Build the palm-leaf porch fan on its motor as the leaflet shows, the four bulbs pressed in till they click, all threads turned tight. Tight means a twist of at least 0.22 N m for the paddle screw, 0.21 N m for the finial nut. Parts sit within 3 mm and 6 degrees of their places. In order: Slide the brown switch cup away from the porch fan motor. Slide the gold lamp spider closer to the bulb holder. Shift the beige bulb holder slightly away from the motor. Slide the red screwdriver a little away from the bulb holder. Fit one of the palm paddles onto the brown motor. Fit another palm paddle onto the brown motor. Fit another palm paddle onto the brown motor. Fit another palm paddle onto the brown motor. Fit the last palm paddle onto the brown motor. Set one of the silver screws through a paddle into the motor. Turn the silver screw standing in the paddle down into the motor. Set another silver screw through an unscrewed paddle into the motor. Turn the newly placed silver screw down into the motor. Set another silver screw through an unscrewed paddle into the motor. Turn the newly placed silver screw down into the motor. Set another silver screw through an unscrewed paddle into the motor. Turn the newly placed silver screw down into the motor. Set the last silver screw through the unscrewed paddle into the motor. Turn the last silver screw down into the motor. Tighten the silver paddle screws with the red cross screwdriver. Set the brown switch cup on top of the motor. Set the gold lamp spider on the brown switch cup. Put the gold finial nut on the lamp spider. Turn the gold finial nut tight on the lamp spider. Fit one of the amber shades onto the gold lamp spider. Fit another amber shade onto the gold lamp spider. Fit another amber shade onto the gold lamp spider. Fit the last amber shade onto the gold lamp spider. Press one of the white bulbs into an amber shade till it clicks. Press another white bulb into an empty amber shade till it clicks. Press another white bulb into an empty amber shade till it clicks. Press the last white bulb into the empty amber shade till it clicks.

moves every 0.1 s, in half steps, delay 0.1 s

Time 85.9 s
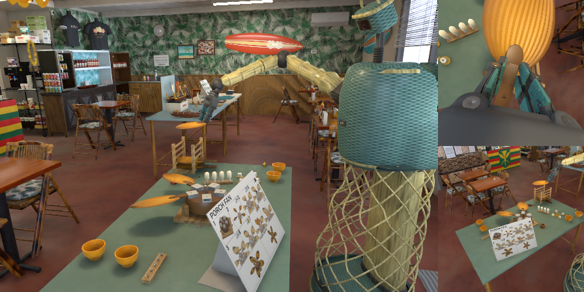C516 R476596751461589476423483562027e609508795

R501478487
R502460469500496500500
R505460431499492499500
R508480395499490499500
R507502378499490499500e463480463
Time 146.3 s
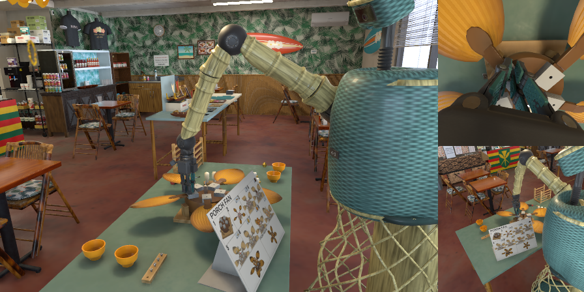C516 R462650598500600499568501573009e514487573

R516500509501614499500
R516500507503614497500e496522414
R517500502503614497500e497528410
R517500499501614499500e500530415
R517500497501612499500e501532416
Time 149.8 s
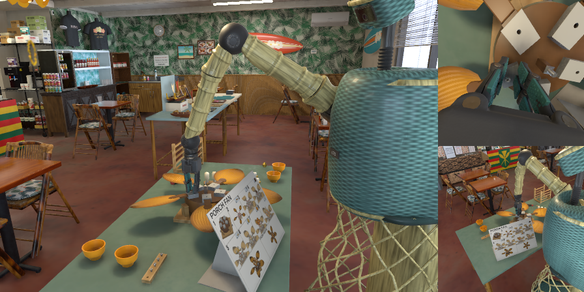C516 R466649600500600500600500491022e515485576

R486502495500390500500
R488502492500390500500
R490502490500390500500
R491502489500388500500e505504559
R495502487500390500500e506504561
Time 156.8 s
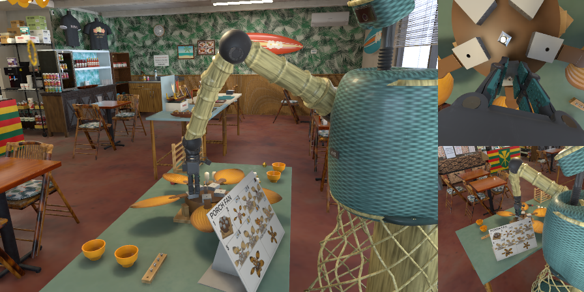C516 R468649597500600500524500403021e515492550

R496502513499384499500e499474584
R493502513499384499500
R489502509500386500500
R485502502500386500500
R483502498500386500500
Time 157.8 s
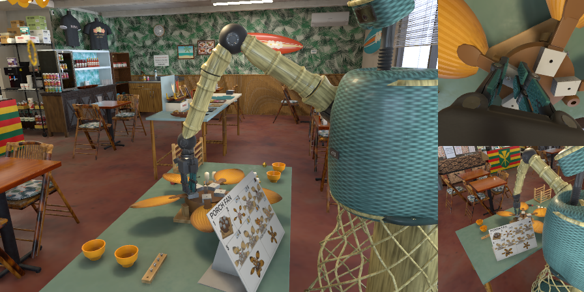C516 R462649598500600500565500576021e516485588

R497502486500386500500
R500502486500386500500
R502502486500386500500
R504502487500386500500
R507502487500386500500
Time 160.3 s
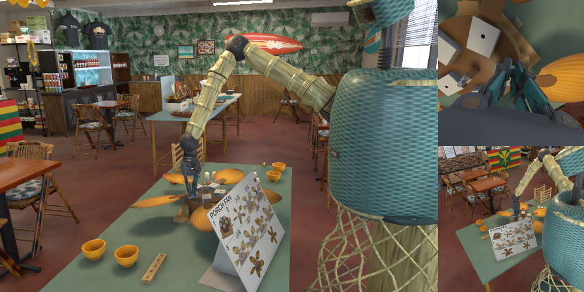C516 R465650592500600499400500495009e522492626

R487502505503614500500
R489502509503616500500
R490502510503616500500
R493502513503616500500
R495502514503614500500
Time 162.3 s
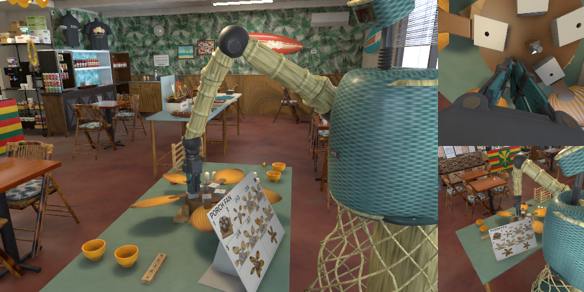C516 R468650597500600499542499409009e515490554

R504500490501616499500
R501500490501616499500
R498500490500612500500
R496500493501600501500
R496500496503580500500
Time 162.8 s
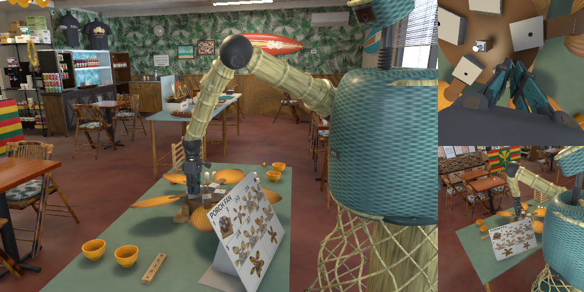C516 R468650593500600499444499417009e516500533

R497500500501554499500
R500500503501524501500
R502500504501506501500
hold
hold
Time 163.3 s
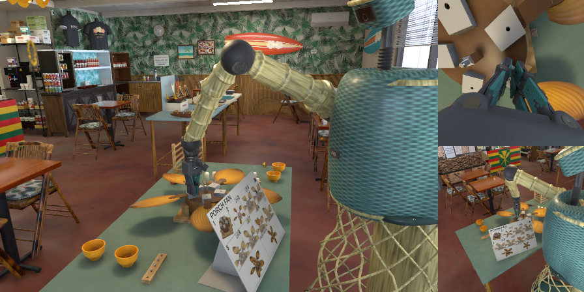C516 R467650593499600499426499433009e516503529

R502500504501500499513
hold
hold
hold
R501502501500488500500
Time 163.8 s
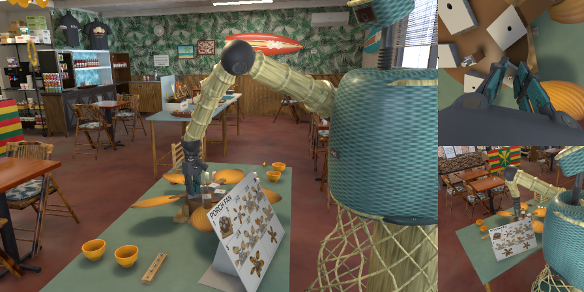C516 R468649593500600500425500434022e516503529

R503502503500466500500
R506502505500438500500
R507502510500412500500
R508502512499396499500
R505502513500390497500
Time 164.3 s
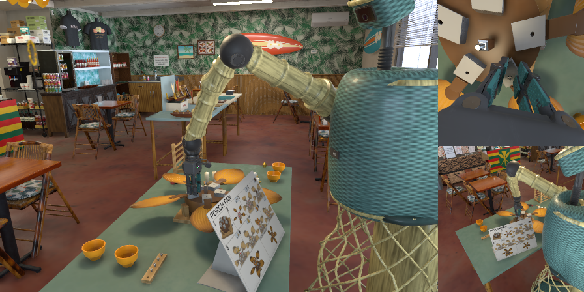C516 R468649595500600499479499402022e515496541

R500502514500386500500e497468574
R498502514500386500500e497472579
R496502513500384500500
R492502512500386500500
R490502510499386499500
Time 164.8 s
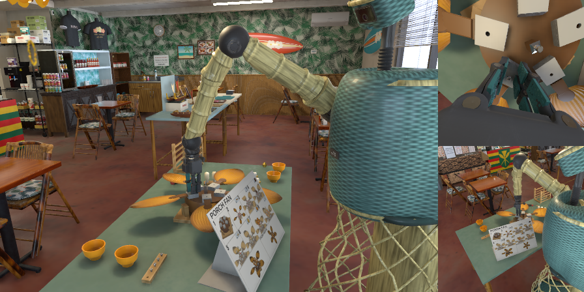C516 R467649599500600500577500436022e515488563

R488502508501388499500
R486502503500388500500
R486502495500386500500
R484502493500386500500
R487502491500386500500
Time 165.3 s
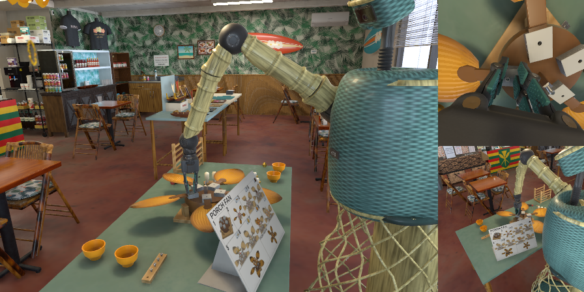C516 R464649600500600500593500537022e515485581

R488502489501386499500
R491502486501386499500
R495502485500386500500
R498502485500386500500
R501502487500388500500
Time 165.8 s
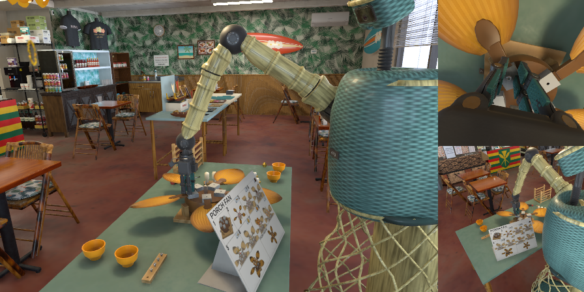C516 R461649596500600500511500599022e517485596

R504502487500388500500
R507502487500388500500
R511502488500386500500
R512502490500388500500
R512502492500386500500
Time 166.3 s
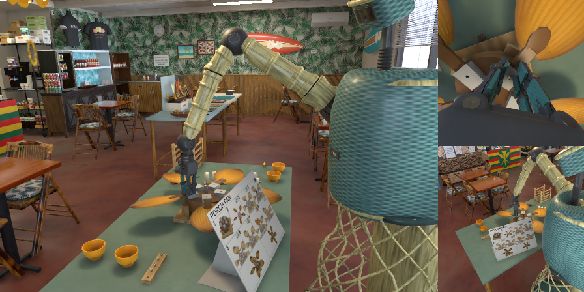C516 R463649593500600500418500557022e519487612

R512502492500386500500
R514502497500388500500
R513502501500398500500e517528579
R511502502500420500500e515526566
R507502504500446500500e510516539
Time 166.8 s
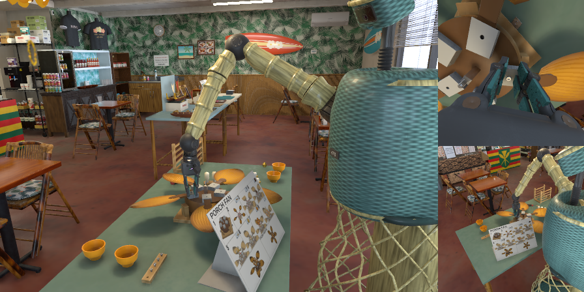C516 R466650593500600500406500465022e523493630

R504502501500472500500e505508518
R501502499500494500478
hold
R499500499
hold
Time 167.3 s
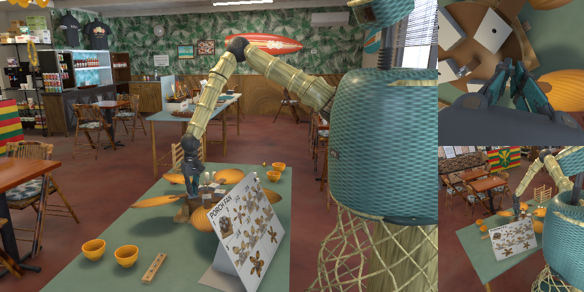C516 R467650593500600500411500454009e524494633

R499500499500510500500
R497500497500532500500
R494500497500558500500
R490500499500588500500
R487500499500606500500
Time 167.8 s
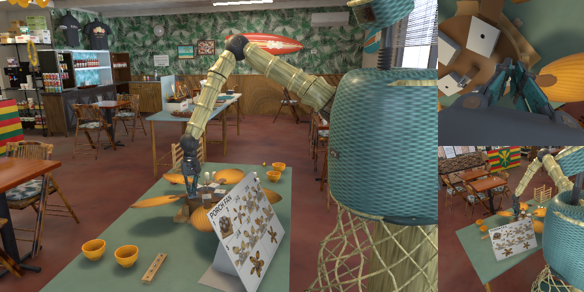C516 R465650592500600500400500494009e522491625

R486500503500614500500
R489500506503614500500
R490500510503614500500
R492500512503614500500
R495500514503614500500
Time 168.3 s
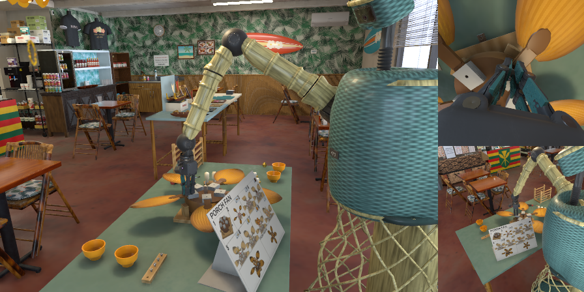C516 R462650594500600500448500585009e518487607

R499500516503614500500
R502500515503614500500
R505500515501612499500
R509500514501612499500
R512500514501614499500
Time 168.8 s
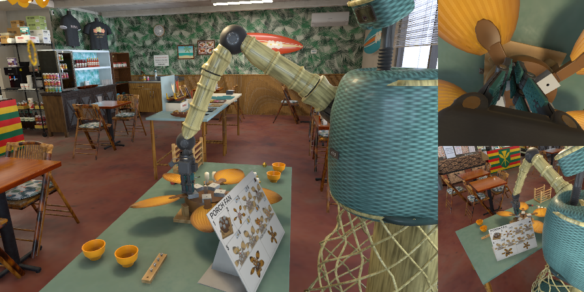C516 R462650598500600499551501586009e516485591

R515500511501614499500
R514500508501614499500e494502439
R517500505501614499500e495504435
R517500502501612499500e496506431
R517500499501614499500e496510428
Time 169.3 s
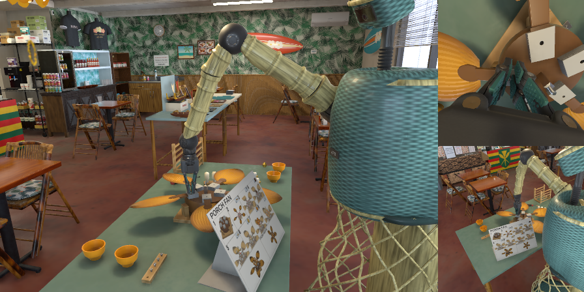C516 R465650600500600500600500496009e515486575

R515500495501616499500e497514424
R514500494501614499500e497518418
R511500491501614499500
R510500490501614499500
R507500490501614499500
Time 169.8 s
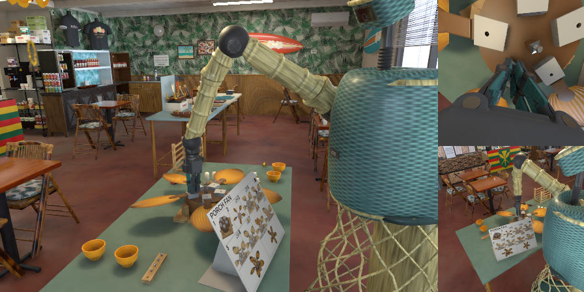C516 R468650597500600499543499410009e515490554

R504500490501616499500
R501500490500614500500
R498500490501612501500
R496500493503602500500
R496500496501582499500
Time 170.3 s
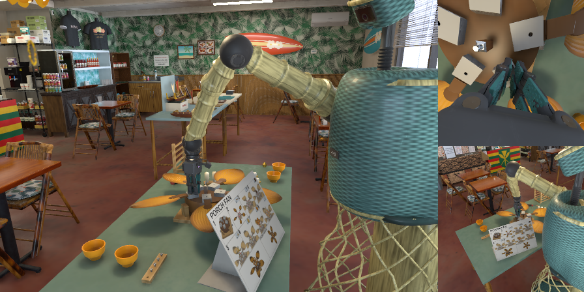C516 R468650593500600499444499417009e516500533

R497500500500560500500
R500500503501532501500
R503500503
R503500503
hold
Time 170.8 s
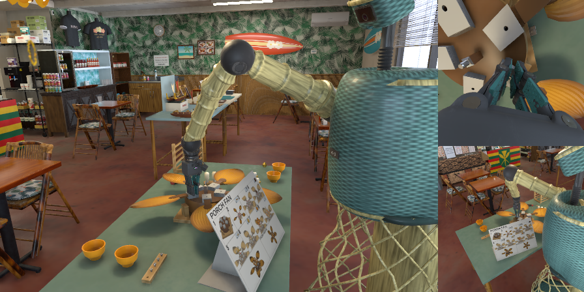C516 R467650593499600499423499436009e516503529

hold
R500500500501498499500
R500500497501498499513
hold
hold
hold
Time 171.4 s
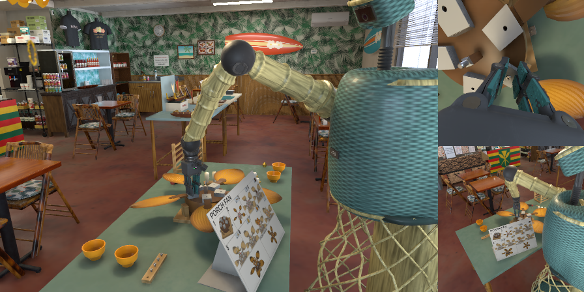C516 R467649592500600500423499436022e516503528

hold
hold
R500478497500494500500
R498456487500486500500
R490454461500464500500e527454498
R481468433499438499504e526454502
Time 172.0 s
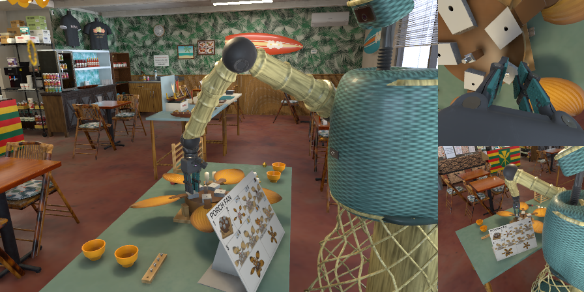C516 R467644590499600500429499430022e520497527

R471490408500428497500e521468498
R468510391501428499500e513480498
R465520385500432500500e505496491
R466526384497434500500e497502500
R468532382497432500500e496510499
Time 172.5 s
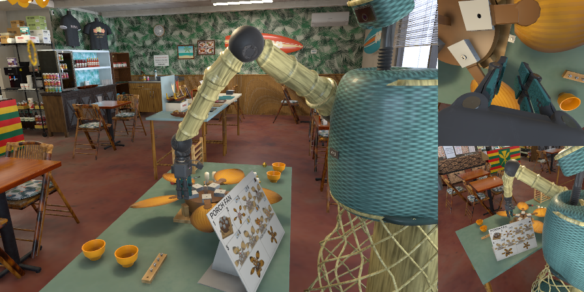C516 R459644563500600501487501401026e523493526

R468532385499432501500e490516502
R468534382499434501500e487522499
R468534385497438500500e482528502
R469544392499436499500e476540505
R470554398499432501500e469548512
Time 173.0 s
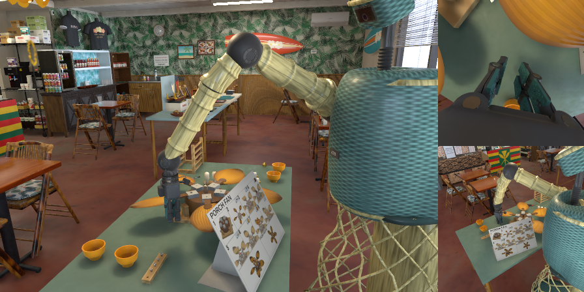C516 R450653532501600500547500412026e519501524

R477562419499434501500e465552520
R484562444497446500500
R493554472497468500500
R498540490
R501520501
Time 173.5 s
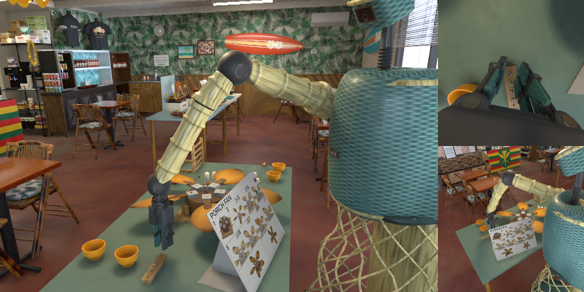C516 R445669515501600500582499443026e513514526

hold
hold
R500500500500500500500
hold
R499508499
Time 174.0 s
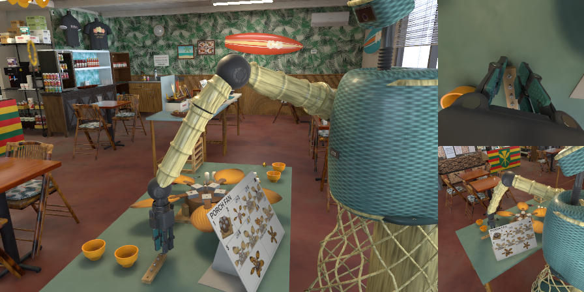C516 R445670515500600500582499443026e512514527

R500514497501500501500
R501516499
R501514499
R500508500
hold
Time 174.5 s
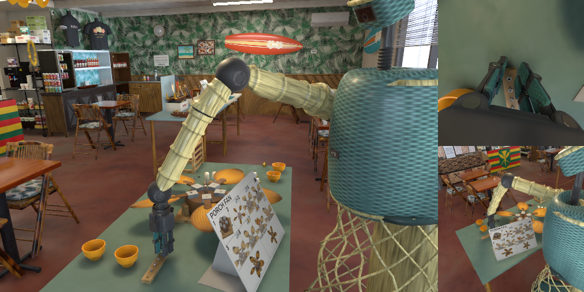C516 R445674515500600500582500443026e512517525

hold
R501500499500500500474
hold
hold
hold
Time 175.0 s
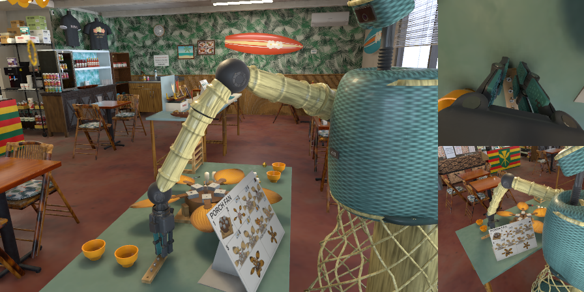C516 R445674515500600500582500443009e512517525

hold
hold
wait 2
R500482500
R501462501500494500500
R503448506500470500500
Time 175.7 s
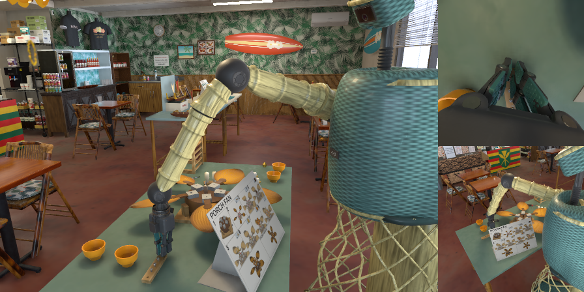C516 R445672515500600500582500443009e513514526

R506446511500442500500
R508452515499420499500
R511462518499408499500e490460573
R512468519500406500500e490464575
R511468521500404500500
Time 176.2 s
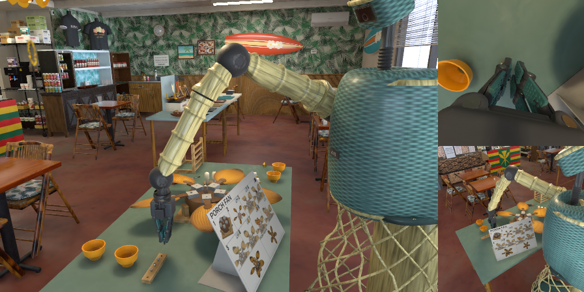C516 R447659519499600500600501506009e512502541

R514472524501404499500
R516474526501404499500
R518474531499404499500
R520474535499404499500e495480594
R521474539500402500500e496484595
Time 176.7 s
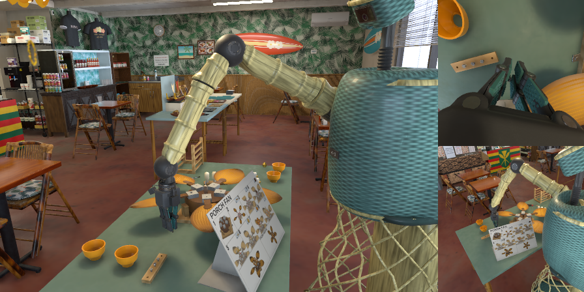C516 R451652526500600500556500583009e510495562

R523476540500404500500
R525478540500404500500
R526478543500404500500
R529478549501404499500
R531480551501404499500e511500606
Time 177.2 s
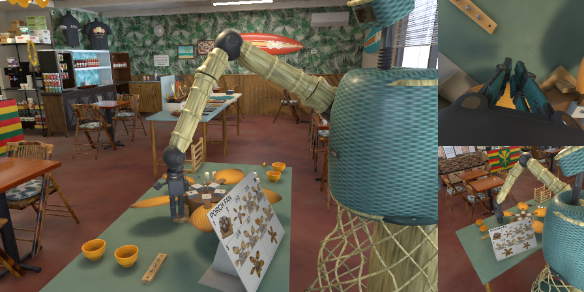C516 R458645538499600500467500595009e512491587

R532482554500404500500
R532482557499404499500
R530482553500404500500
R530486550500404500500e520514596
R528488546501404499500e522520594
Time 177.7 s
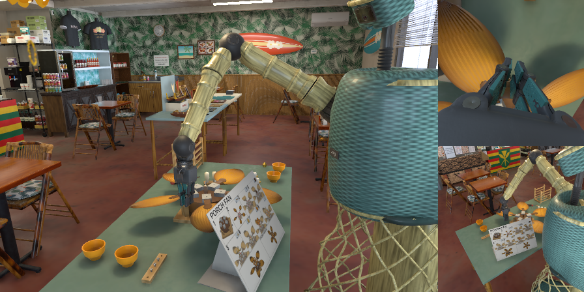C516 R466641553499600499405500532009e517493616

R527488547501404499500e524520588
R527486550500404500500e530518588
R530486553500404500500e534520589
R533486555500402500500
R533488555500404500500
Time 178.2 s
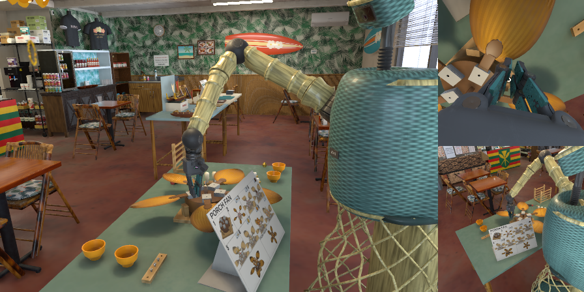C516 R474637567500600500417500444009e526498640

R531492551500404500500e541520576
R528494546500402500500e538526571
R524498542500402500500e535524560
R523502537500404500500e531524551
R520506535501404501500e529528549
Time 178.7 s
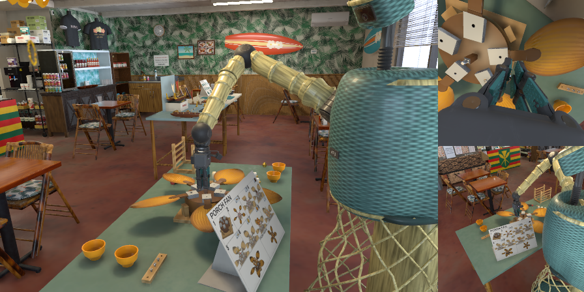C516 R482636580500600500494500400009e536504659

R518510531501402501500e523526540
R516522526501408499500e514526529
R515532522501420499500e506528522
R509536514500448500500
R503532506
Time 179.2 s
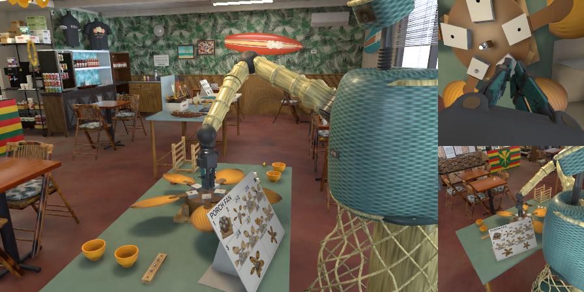C516 R486641588500600500569500427009e540511666

R500520500500496500500
R500506497
hold
hold
hold
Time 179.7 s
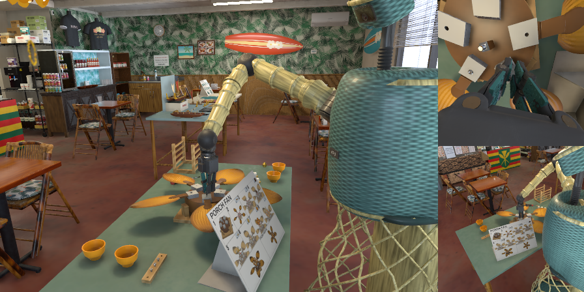C516 R486645588500600500572500430009e538512666

hold
R500498497
hold
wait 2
R501506499
R501512499
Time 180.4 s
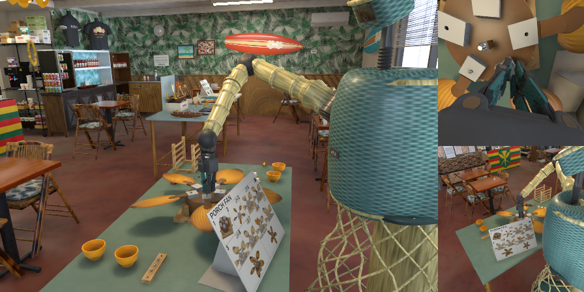C516 R486645588500600500572500430009e538512665

R500516497
R500516497
R501514499
R501510499
R500506497
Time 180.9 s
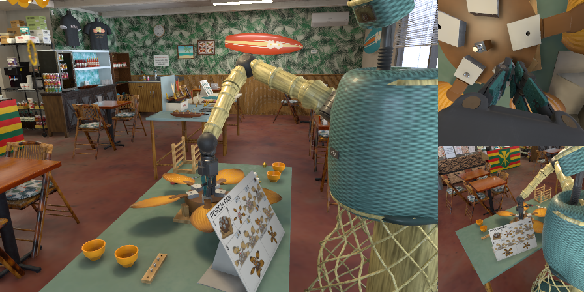C516 R486649588500600500572500430009e536514664

hold
hold
R501502499500500500510
R501500499500500500509
hold
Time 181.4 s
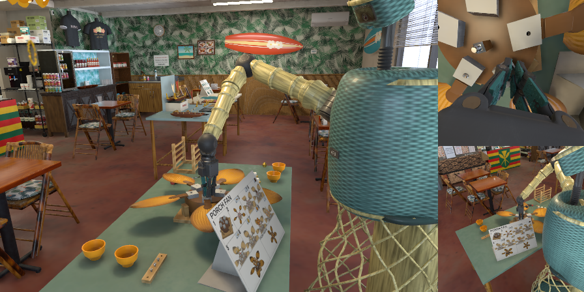C516 R486650588500600500572500430015e536514664

hold
hold
hold
R499500499500500500482
R500500500
hold
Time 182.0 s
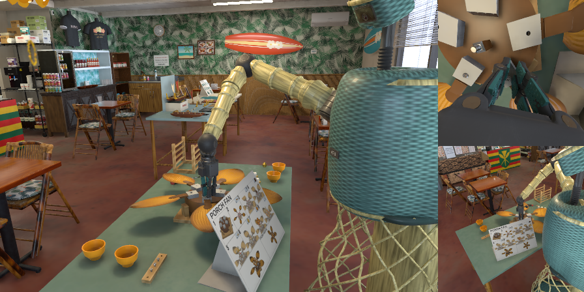C516 R486650588500600500572500430009e536514664

hold
R503498497500512500500e501504501
R504498496500536500500
R505498491500562500500e497496494
R505498488500584500500e493494490
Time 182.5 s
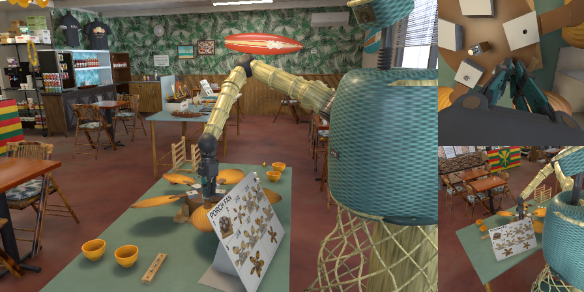C516 R487650587500600500558500418009e535513663

R504498487500596500500e492492488
R502498486500598500500e491492486
R500498486500600500500e490492485
R498498487500600500500e489490482
R495498487500600500500e489490482
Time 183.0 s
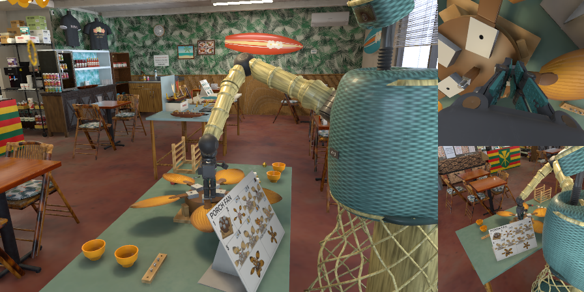C516 R487650584500600500471500404009e533511659

R494498489500600500500e489490482
R491498492500602500500e489492482
R490498493500604500500e491490481
R488498495500604500500e489488479
R489498498501606499500e489486479
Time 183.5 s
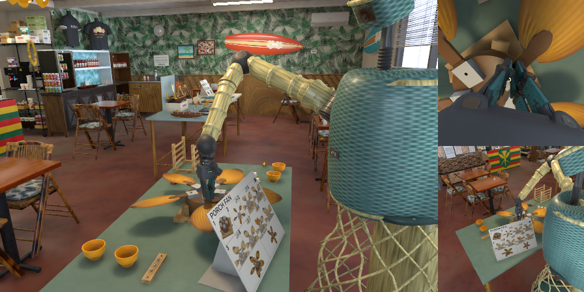C516 R485650581500600500405500469009e530508654

R487498502501608499500e492486482
R489498503501608499500e494484480
R489498506501610499500e494482478
R490498507501610499500e495480479
R493498510501610499500e496478477
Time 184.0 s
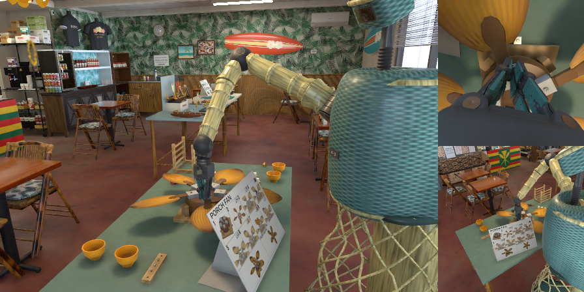C516 R481650582500600500424500565009e528504648

R495498512501610499500e496474475
R499498513500610500500e498472476
R500498514500610500500e498470470
R505498513500610497500e497468465
R508498512499610499500e497468462
